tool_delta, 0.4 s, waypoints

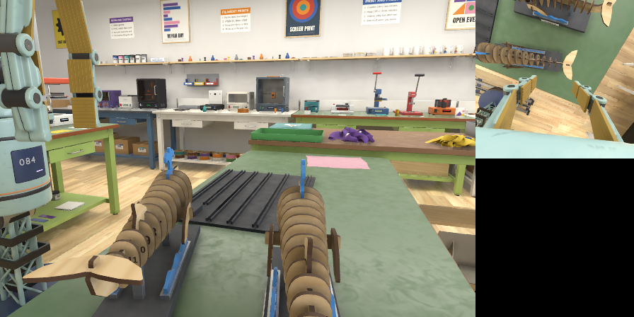R -214 35 392, 0 100 1, -4 1 -100, 100. Camera 363, 0 22 98, 100 0 0

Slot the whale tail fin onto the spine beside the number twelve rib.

done
